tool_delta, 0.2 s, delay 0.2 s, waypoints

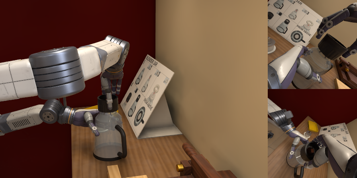R -95 341 1000, 0 100 -1, -21 1 98, 83, tips 15 -2 125, 21 96 126, 4 96 125, -13 97 122, -27 95 107. L -97 444 1005, 72 34 -60, -64 0 -77, 96, tips 15 12 123, 21 -100 126, 4 -100 126, -12 -101 122, -28 -105 101. Base. Camera 541, 0 29 96, 100 2 0

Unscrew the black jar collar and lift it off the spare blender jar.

R500501500500500577501m500501500r500500500l500501499 L500500500500500500487t499461503i500520503m500515500r500508501l500500500 B500500500
